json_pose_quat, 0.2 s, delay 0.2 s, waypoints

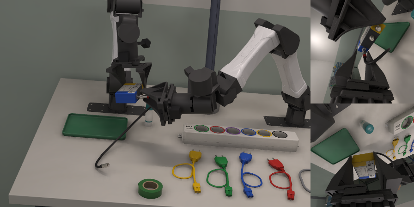R 192 -246 149, 20 14 -97, 23 96 19, 60. L 288 -211 163, -23 -95 -20, -18 24 -95, 28. Camera 1625 -232 762, -91 3 -42, 0 100 8
{"right": {"position": [0.192, -0.246, 0.149], "rotation": [0.091, 0.124, 0.984, 0.084], "gripper": 0.060}, "left": {"position": [0.288, -0.211, 0.163], "rotation": [0.147, 0.001, -0.775, 0.615], "gripper": 0.028}}

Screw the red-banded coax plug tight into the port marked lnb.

{"right": {"position": [0.191, -0.247, 0.149], "rotation": [0.090, 0.124, 0.985, 0.083], "gripper": 0.050}, "left": {"rotation": [0.141, -0.005, -0.776, 0.614]}}
